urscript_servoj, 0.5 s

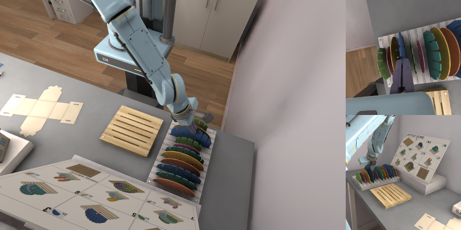R joints -18 51 38 102 -19 13 140, 438 468 899, 0 56 -83, 100 -1 0, 1. Torso joints 532. Camera 779 448 1447, -56 -10 -82, -33 94 11
servoj([-0.3179, 0.8890, 0.6672, 1.7805, -0.3234, 0.2268, 2.4470])
rq_move(252)
set_torso([0.532])

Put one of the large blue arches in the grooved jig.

servoj([-0.1859, 0.8008, 0.7143, 1.9114, -0.3053, 0.2192, 2.3863])
rq_move(253)
